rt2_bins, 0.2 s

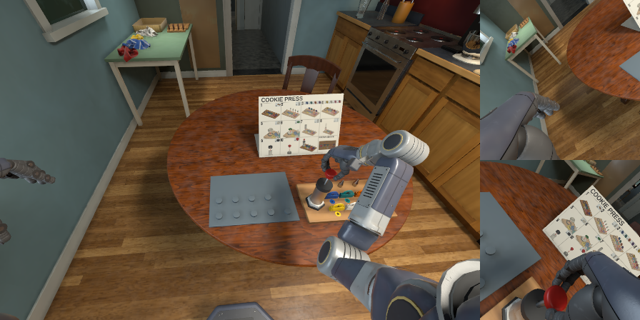R 503 -353 965, 1 0 -100, 94 34 0, 28, tips 15 25 124, 24 68 125, 7 68 125, -10 43 55, -22 42 51. L 322 369 1163, 0 0 -100, -100 0 0, 96, tips 15 12 123, 21 -106 124, 4 -106 125, -13 -107 122, -28 -104 102. Base. Camera 112 -6 1473, 68 -6 -73, -8 -100 0

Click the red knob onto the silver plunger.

0 128 128 123 128 128 128 219 128 128 128 128 128 128 128 128 128 128 128 128 128 128 128 128 128 128 128 128 128 0 128 128 128 128 128 128 128 128 128 128 128 128 128 128 128 128 128 128
